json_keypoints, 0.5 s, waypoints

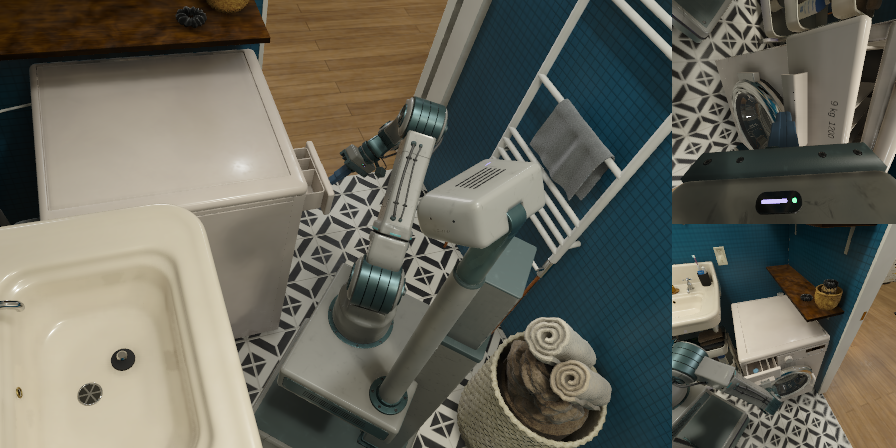R 325 -405 729, 49 50 -71, 50 50 70, 0. Camera 19 724 2016, 14 -60 -79, -89 -43 17
{"arm": {"points": [265.8, -464.8, 814.8, 319.9, -409.7, 722.4, 329.9, -399.7, 736.4]}}

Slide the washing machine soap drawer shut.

{"arm": {"points": [319.0, -411.5, 815.2, 372.9, -356.3, 722.7, 383.0, -346.2, 736.8]}}
